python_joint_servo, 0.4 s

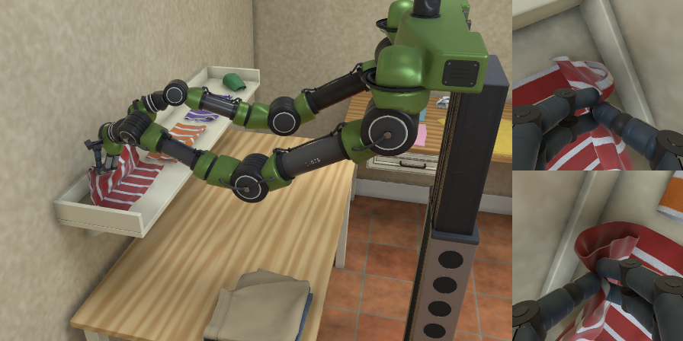R joints -13 56 55 10 -43 154, 900 -36 455, 50 0 -86, -75 -50 -43, 0, tips 0 -5 142, 12 8 144, -12 8 144. L joints -3 53 61 22 -49 142, 900 154 455, 50 -1 -87, 75 -50 43, 0, tips 0 5 141, 12 -7 144, -12 -4 144. Torso joints 777. Base. Camera 94 1237 1182, 25 -82 -51, -96 -27 -2
right.servo_j([-0.227, 0.970, 0.952, 0.171, -0.751, 2.685])
right.gripper.move(0.000)
right.move_thumb(0.000, -0.005, 0.142)
right.move_index(0.012, 0.008, 0.144)
right.move_middle(-0.012, 0.008, 0.144)
left.servo_j([-0.047, 0.917, 1.058, 0.388, -0.853, 2.486])
left.gripper.move(0.000)
left.move_thumb(0.000, 0.005, 0.141)
left.move_index(0.012, -0.007, 0.144)
left.move_middle(-0.012, -0.004, 0.144)
torso.move(0.777)
base.move(0.000, 0.000, 0.000)

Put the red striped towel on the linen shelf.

right.servo_j([-0.234, 0.894, 1.085, 0.151, -0.807, 2.709])
right.move_thumb(0.000, 0.011, 0.133)
right.move_index(0.012, -0.007, 0.137)
right.move_middle(-0.012, -0.005, 0.138)
left.servo_j([-0.049, 0.843, 1.184, 0.370, -0.893, 2.507])
left.move_thumb(0.000, -0.009, 0.133)
left.move_index(0.012, 0.006, 0.139)
left.move_middle(-0.012, 0.007, 0.138)
